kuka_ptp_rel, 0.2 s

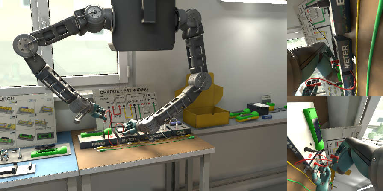R joints 27 73 -119 116 -61 34 -30, -61 -187 147, -1 85 -53, -100 -1 0, 1, tips 19 34 106, 19 56 108, 7 45 63, -10 43 55. L joints 9 13 -92 72 -82 61 -5, -59 -109 54, -37 -82 -43, 93 -36 -12, 0, tips 15 -36 106, 19 -56 108, 7 -46 63, -10 -43 56. Torso joints 531. Base. Camera 1320 -422 543, -93 30 -19, 31 95 -2

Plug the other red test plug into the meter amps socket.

R: GRIP(0.0)
L: PTP_REL {A1 0.14, A2 -0.19, A3 -0.21, A4 0.05, A5 -0.25, A6 -0.06, A7 1.07}
L: GRIP(0.0)
